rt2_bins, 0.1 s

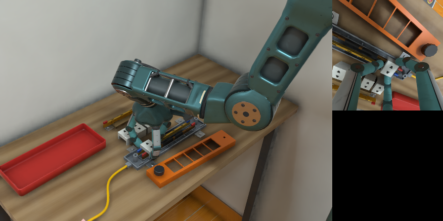R 399 61 27, 0 0 -100, -4 100 0, 37, tips 0 -20 152, 27 15 153, -25 15 153. Base. Camera -174 577 733, 57 -56 -61, -67 -74 5

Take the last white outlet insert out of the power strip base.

0 128 128 128 128 128 128 225 128 134 125 121 124 123 135 124 123 128 128 128
